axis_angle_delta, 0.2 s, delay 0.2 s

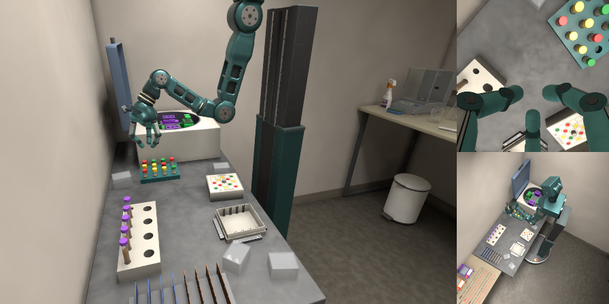R 454 -21 235, 0 -2 -100, -97 -24 1, 27, tips 0 -22 152, 19 11 152, -19 11 152. Base. Camera 526 893 610, -37 -83 -42, -92 40 3

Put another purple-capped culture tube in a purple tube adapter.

position: 6.3 10.6 -1.8; rotation: 0.08 -0.03 1.00 12.7; gripper: 2.7; thumb: 0.0 0.0 0.0; index: 0.0 0.0 0.0; middle: 0.0 0.1 0.0
base: 0.0 0.0 0.0
